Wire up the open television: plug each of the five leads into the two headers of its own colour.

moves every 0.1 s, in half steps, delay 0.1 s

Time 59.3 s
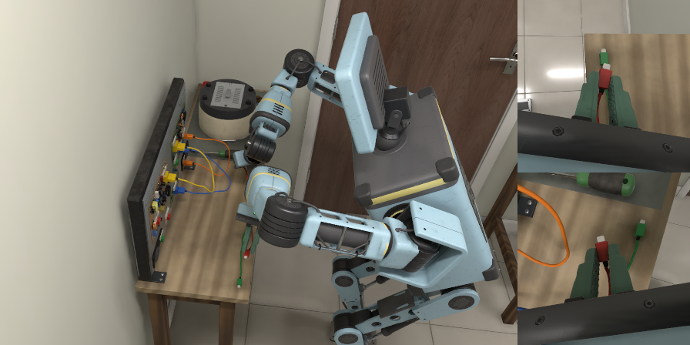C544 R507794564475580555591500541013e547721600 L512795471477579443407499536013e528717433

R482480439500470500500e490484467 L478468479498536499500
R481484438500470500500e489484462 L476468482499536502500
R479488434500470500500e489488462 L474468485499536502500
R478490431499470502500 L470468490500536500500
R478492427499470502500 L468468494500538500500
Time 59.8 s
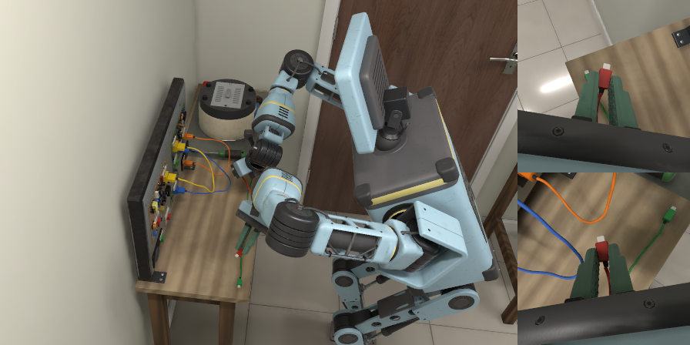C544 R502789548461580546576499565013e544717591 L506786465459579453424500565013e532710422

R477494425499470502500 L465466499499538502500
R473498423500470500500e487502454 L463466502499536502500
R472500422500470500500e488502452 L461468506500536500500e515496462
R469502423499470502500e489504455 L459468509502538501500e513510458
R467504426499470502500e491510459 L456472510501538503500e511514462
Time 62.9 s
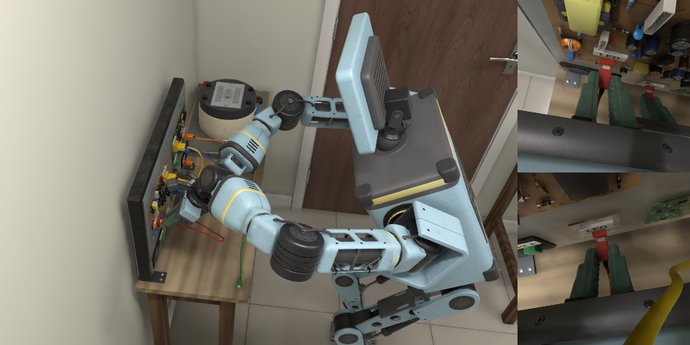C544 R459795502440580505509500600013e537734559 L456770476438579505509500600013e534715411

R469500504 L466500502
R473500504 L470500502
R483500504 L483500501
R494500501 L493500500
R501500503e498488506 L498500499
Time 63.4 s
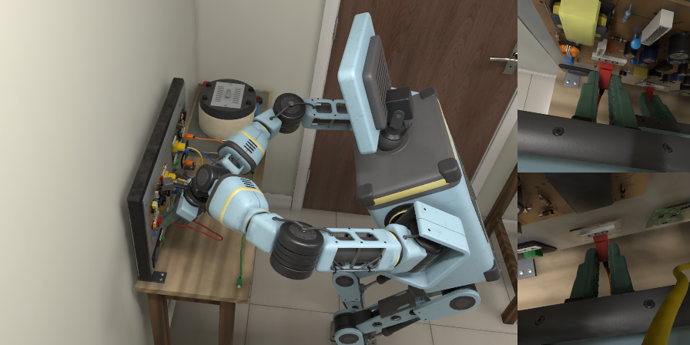C544 R458795502441581506509500600013e537735558 L455770476440580505509500600013e533716413

R503500502 L500500500
L500500500
L500500500
hold
hold
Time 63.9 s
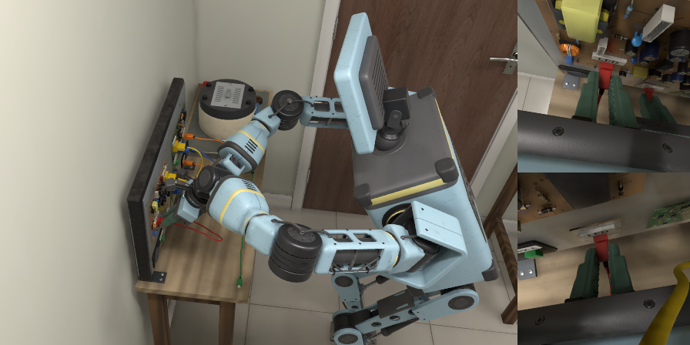C544 R458795502439579505509500600013e537733559 L455770476438578506509500600013e533715411

hold
hold
L503500499
L504500500
hold
hold
R503500502500500500511 L504500500501500498511
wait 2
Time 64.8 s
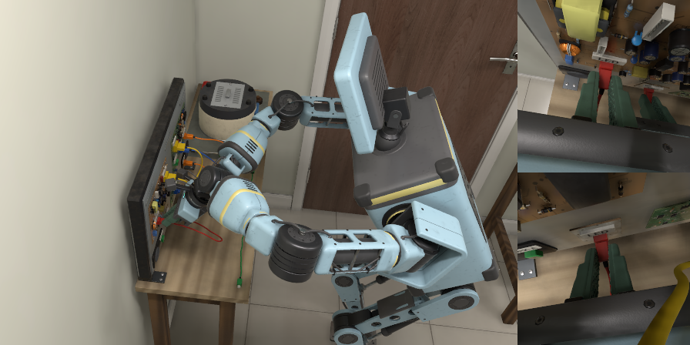C544 R458795502439579505509501600014e537733559 L455770476437578506509500600013e534716411

L504500500498500499500
hold
hold
R506494499 L504494498
R512484500 L512484496
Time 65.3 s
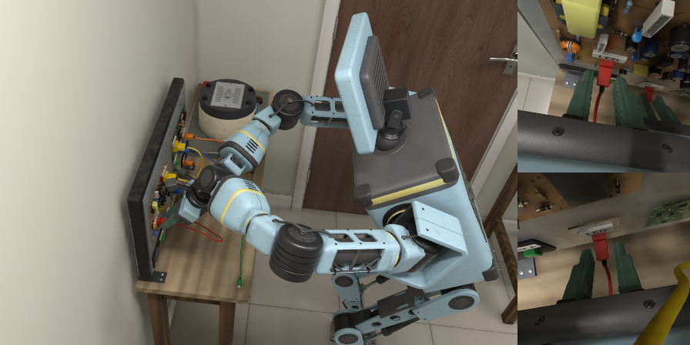C544 R458795502439579505509500600024e537733559 L455770476438578506509500600024e534715411

R526468505500502500500 L526468493500498500500
R543450511500506500500 L544452488500494500500
R556444524500514500500e509444537 L554446483500486500500e526458479
R564454541500524500500e511446538 L561456480500474500500
R564472556501530498500e511458538 L558474480498466499500
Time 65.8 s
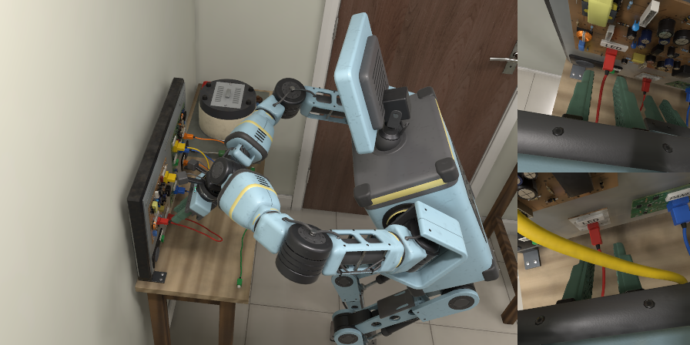C544 R467786505439579508514500599024e538724566 L464761473437578503504500600024e538709406

R560490565499534497500e510472540 L554492483499464497500
R556500572499536497500e510480540 L550500485501462498500e497498508
R555504574501536498500 L550504485501462498500e493504510
R558506573501536498500 L551504488498462499500e493500515
R558504573501536498500 L551504488498462499500e495492518
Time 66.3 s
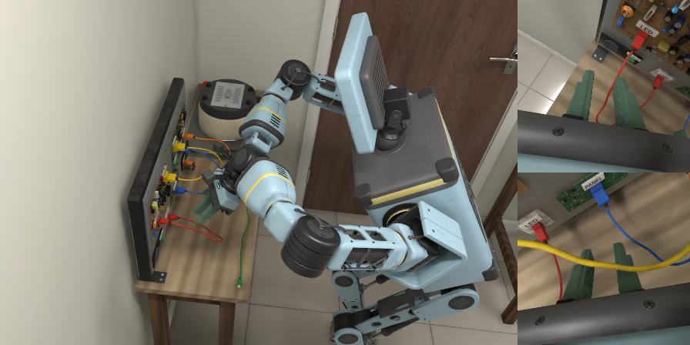C544 R483782522445579526542500591024e541716577 L478758469440578483472499596024e539705407

R558504573501536498500 L553506489499464497500e498490518
R558506573500536500500 L552504486501464498500e500488519
R558506573500536500500 L552506486501462498500
R556504572501536498500 L551508488498462499500
R556508572499536497500 L551514488498462499500e498490522
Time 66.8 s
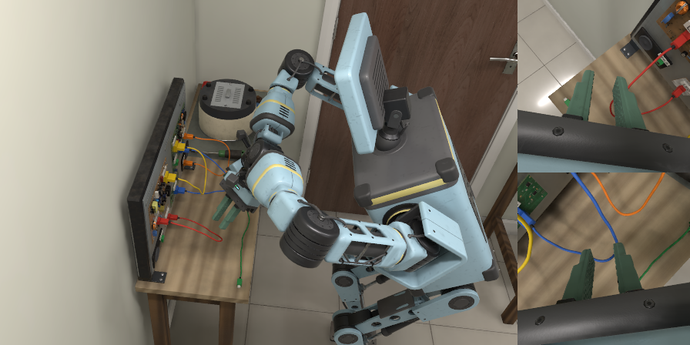C544 R498783541455579542569501572024e544714588 L492759465450579464441499581024e539703411

R553508572499536497500 L549520487501462498500e499490521
R551510571501534498500 L546528487501462498500e495498518
R547514571501534498500 L543540489501464498500
R540518567500536500500e517508540 L536554492501464498500
R532520561500536500500e515504531 L527566491500462500500
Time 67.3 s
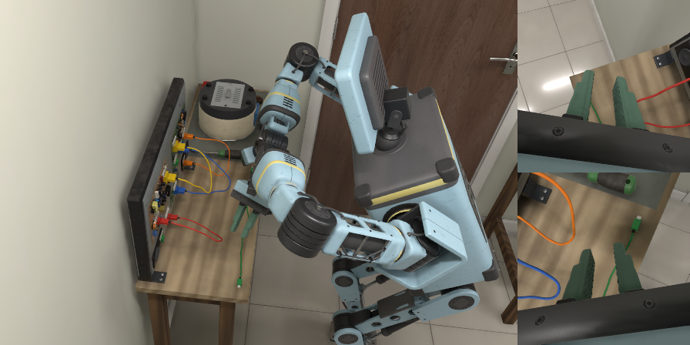C544 R512786561472579554589500546024e549716601 L505766462466579450417500556024e537702417

R523522553501534498500e510514525 L517576492500462500500
R516524546501534498500e506520520 L510584495501462498500
R508530539500534500500e501522513 L505588496501464498500
R504538534500534500500e497526508 L502590497500464500500
R500546529500528500500e496530507 L498588499500470500500
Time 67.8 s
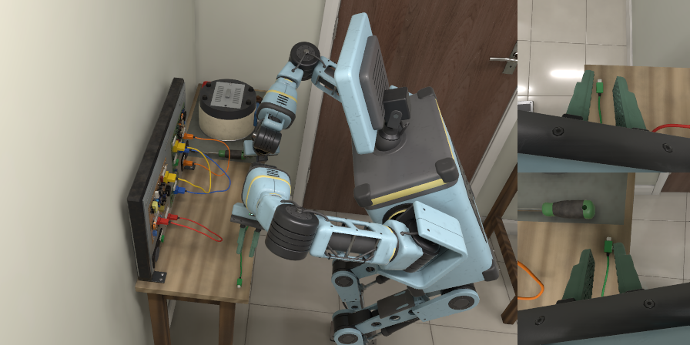C544 R518792574491579560599500516024e551719607 L510786460486580441403500524024e531713422

R496556521500520500500e491534499 L496588500500480500500
R494554513500510500500 L491574499502490501500
R494544506 L493552500
R494526501 L494528501
hold
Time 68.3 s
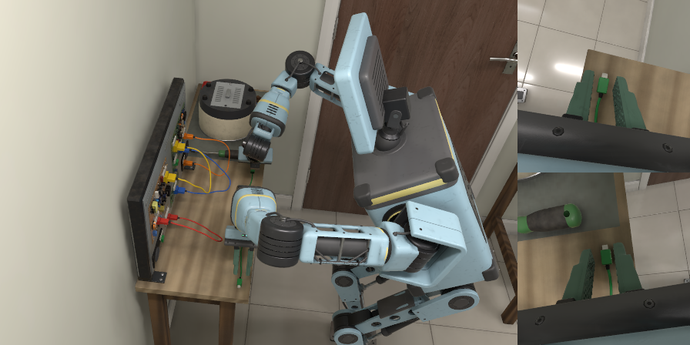C544 R517805579501579561600500500024e549727607 L508806460495580440400500508024e527726427

hold
R501500498
hold
L500500500
hold
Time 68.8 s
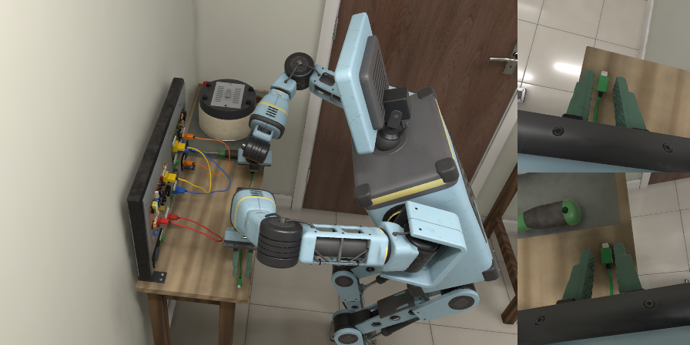C544 R517806579500580561600500500024e549728607 L508808460495580440400500508024e527727427

hold
L498500499
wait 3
R500510500 L499510502
R498520499 L498518503
R497530501 L498528503
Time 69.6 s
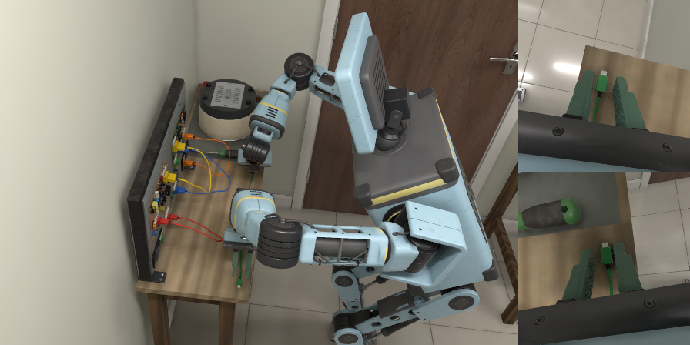C544 R517808579500580561600500500024e549729607 L508809460495580440400500508024e527728427

R497532501 L498530503
R500530500 L499528502498502499500
R500522500 L499520502
R502514501 L500512500
L500504500
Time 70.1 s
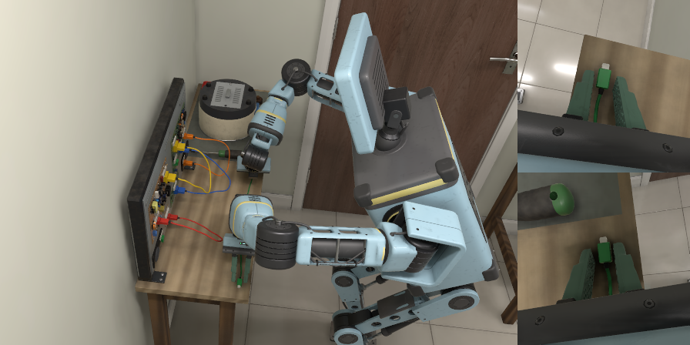C544 R516814579500580561600500500024e548733606 L507816461495579439400500509024e526732430

R500502500498500499476 L500502500500500500476
hold
hold
L501502498501500498500
hold
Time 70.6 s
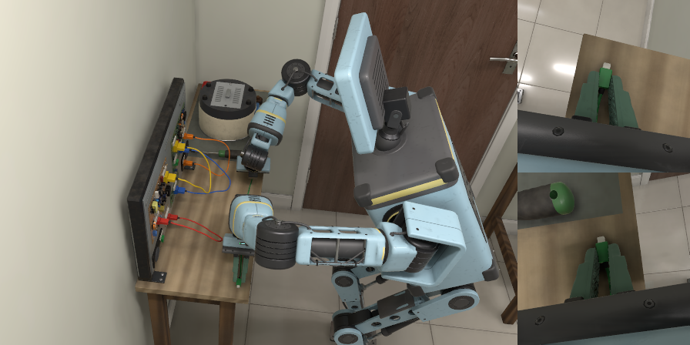C544 R516814579500580560600500500013e548734606 L507816461495579439400500509013e526733430

R503502499500500500500
hold
hold
R502490501e502488501 L501488498
R502472501e506476506 L501472498
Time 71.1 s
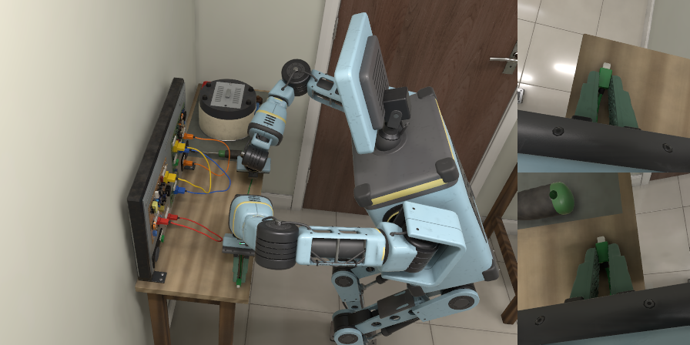C544 R516814579500580560600500500013e548734606 L507815461495580440400500509013e526733430

R500442500500498500500e508462510 L500442500500502500500
R498422499500494500500e516454513 L501426503500506500500
R498428496500482500500 L497432505500518500500
R494446494500472500500 L497454505500530500500
R493456493502466501500 L494466506499536502500
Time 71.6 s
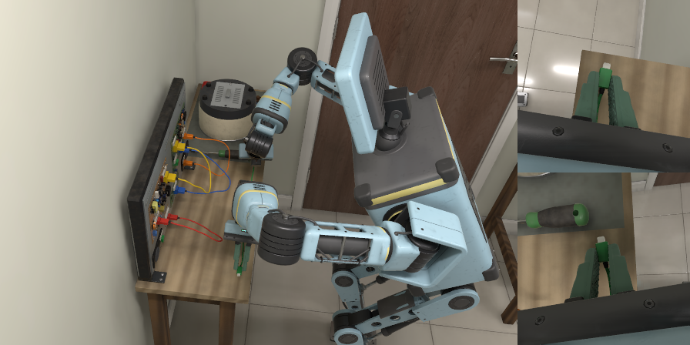C544 R516799579495580560600500509013e551724608 L507801461489580441402501518013e527724427

R492458490502464501500 L493470507499538502500
R493460486500464500500 L493474510498538499500
R490460479500466500500e512470503 L492476509498538499500e509472494
R488462471500466500500e508470495 L489482502499538502500
R486462462500464500500e504476491 L487484499499538502500
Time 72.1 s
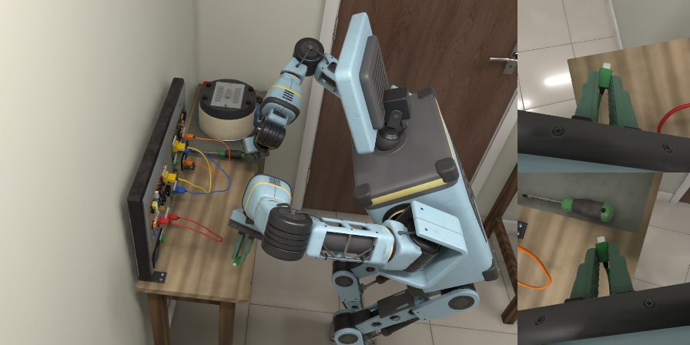C544 R514788575475580555591500541013e555717611 L505793463469579447414501551013e530716424

R483466456500464500500e502476489 L486490496500536500500
R482468455502464501500 L485494497500536500500
R481468452501464503500 L483496496500538500500
R480470449499466502500 L483496496500538500500
R478472450500466500500 L481498497502538501500
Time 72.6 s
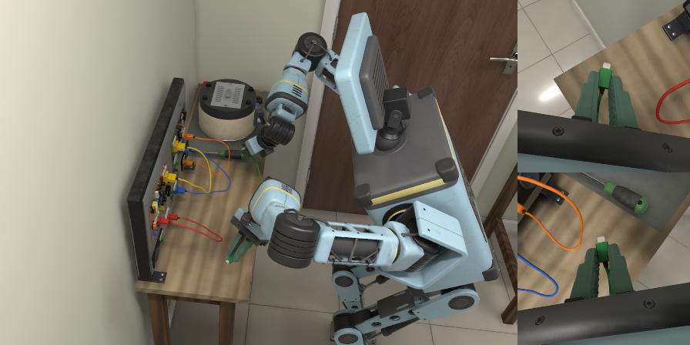C544 R510779563458579545573500568013e555711608 L501791462453579461437501578013e533713417

R474474452500464500500 L477502499501538503500
R472476455499464502500 L475504503499538502500e509516460
R468478461499464502500 L470504507499538502500e508524458
R465482466502464501500 L467506510500538500500
R464486472502464501500 L467508510502538501500
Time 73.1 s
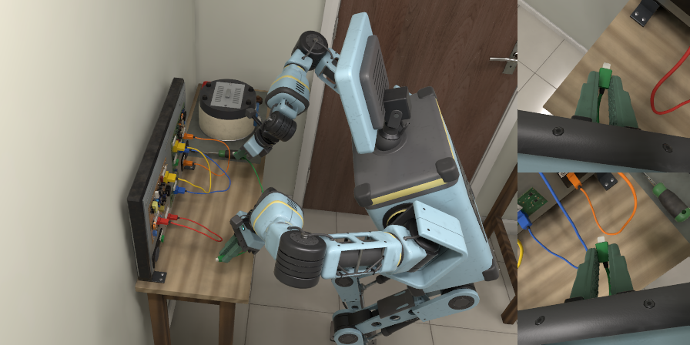C544 R502773551446579529547500588013e555708606 L494792463441578480468500595013e535715407

R464490474499464502500e506498506 L466508512502538501500
R464492479499466502500e507502512 L465508513501536503500
R459492483499466502500e503508509 L460508514501536503500
R451496487500468500500 L454508516500534500500
R434502495500478500500 L435510513500522500500
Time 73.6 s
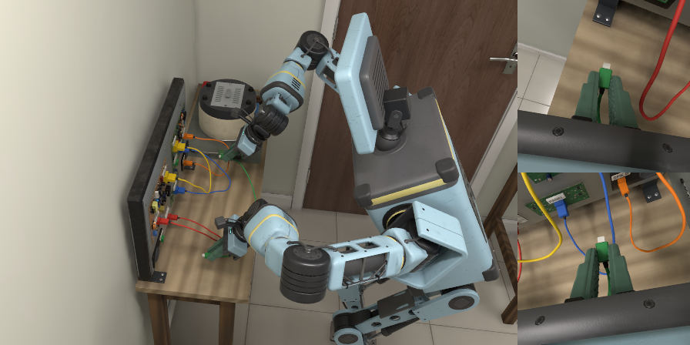C544 R492770545439579510516500599013e556709608 L484794467437577501502500600013e538718400

R416508501 L416514512500510500500
R412510500e473518468 L413512517e476510541
R422508492e473514461 L425508528e474508548
R445504474e473510457 L453504543502500501500e475508553
R471502457e475504453 L480502556
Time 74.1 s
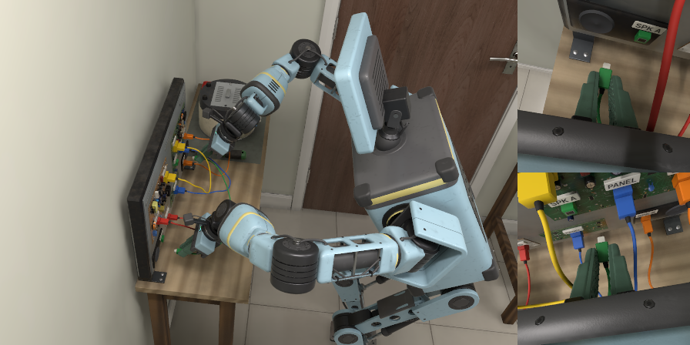C544 R471772543439579506510500600013e550714602 L464797472437578505509500600013e534721407

R485500457 L495498552
R493500470 L499498538
R499500483 L501500520
R500498493 L502502508
hold
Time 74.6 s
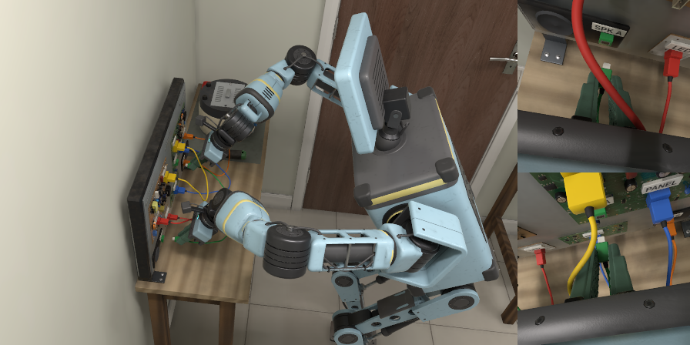C544 R468772535439579506510500600013e546715594 L463797482437577506509500600013e530722417

R500500500
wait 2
R490498505 L489496495
R480496509 L479494491498500499500
R477496509 L477494492
R478498508 L478496498
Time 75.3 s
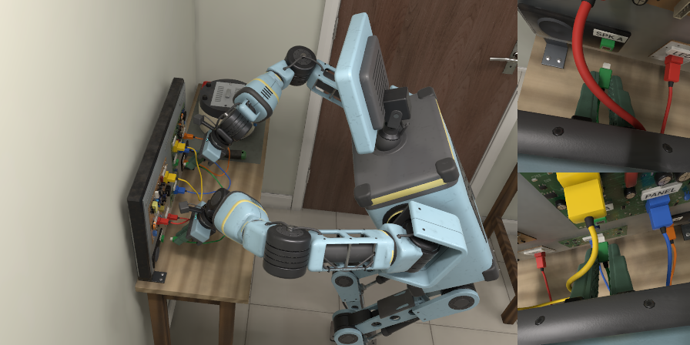C544 R466772536439579506509500600013e546715593 L461796481437578506509500600013e530722417

R483498504 L481498500501500498500
R487500501 L486500500
R486500503 L487500501
R482500502 L482500502
R473500504 L472500503
